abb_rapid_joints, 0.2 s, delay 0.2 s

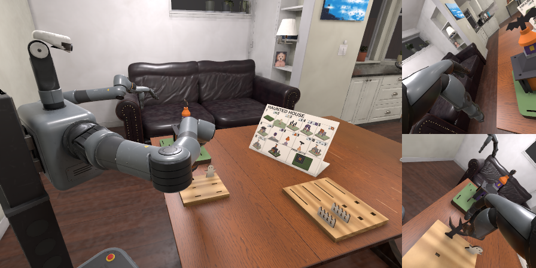R joints 17 95 -20 129 113 -45 -31, 470 -224 150, 5 9 -99, 43 90 10, 10, tips 17 35 122, 25 61 124, 6 61 124, -13 40 66. L joints 32 81 -27 122 43 -58 56, 628 289 272, 34 0 -94, -94 0 -34, 96, tips 17 13 122, 29 -106 123, 6 -107 125, -18 -107 121. Torso joints 588. Base. Camera -152 -847 673, 68 61 -42, 67 -74 1
T_ROB_R: MoveAbsJ [17.4,94.7,-19.8,129.4,112.5,-45.4,-31.0], vmax, fine, tool0;
T_ROB_R: g_MoveTo 9.6;
T_ROB_R: Set_thumb [17.4,35.1,121.9];
T_ROB_R: Set_index [24.8,61.5,123.9];
T_ROB_R: Set_middle [5.6,60.9,123.6];
T_ROB_R: Set_ring [-13.1,40.1,66.0];
T_ROB_L: MoveAbsJ [32.2,80.9,-26.6,122.4,43.0,-58.4,56.4], vmax, fine, tool0;
T_ROB_L: g_MoveTo 96.0;
T_ROB_L: Set_thumb [16.9,12.7,122.0];
T_ROB_L: Set_index [29.1,-106.0,123.5];
T_ROB_L: Set_middle [5.6,-106.9,124.6];
T_ROB_L: Set_ring [-18.0,-107.0,121.0];
Set_torso [588.3];
Set_base [0.0,0.0,0.0];

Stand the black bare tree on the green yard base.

T_ROB_R: MoveAbsJ [16.6,91.8,-23.0,128.9,108.1,-44.0,-31.4], vmax, fine, tool0;
T_ROB_R: g_MoveTo 16.9;
T_ROB_R: Set_thumb [16.3,30.0,123.7];
T_ROB_R: Set_index [24.9,63.2,124.8];
T_ROB_R: Set_middle [5.6,63.6,124.3];
T_ROB_R: Set_ring [-13.1,40.1,67.0];
Set_base [0.0,-0.1,0.0];
